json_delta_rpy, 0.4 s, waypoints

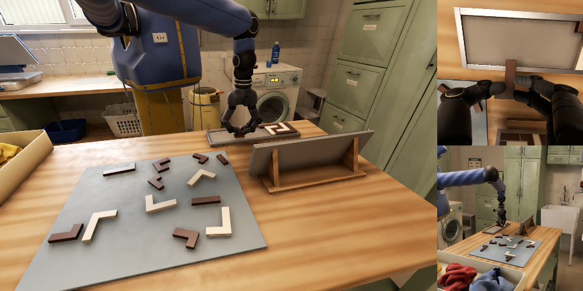R 688 3 68, 0 -1 -100, 42 91 -1, 12, tips 0 -18 159, 15 16 161, -15 16 160. Camera 1202 -486 430, -69 51 -52, 60 80 -1

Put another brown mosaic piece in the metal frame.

{"arm": {"position": {"x": 6.8, "y": 114.6, "z": -8.1}, "rotation": {"roll": 0.1, "pitch": 0.2, "yaw": 0.5}, "grip": 0.00, "thumb": {"thumb_x": 0.0, "thumb_y": 4.9, "thumb_z": -2.9}, "index": {"index_x": 0.0, "index_y": -4.9, "index_z": -2.2}, "middle": {"middle_x": 0.0, "middle_y": -3.0, "middle_z": -1.3}}}
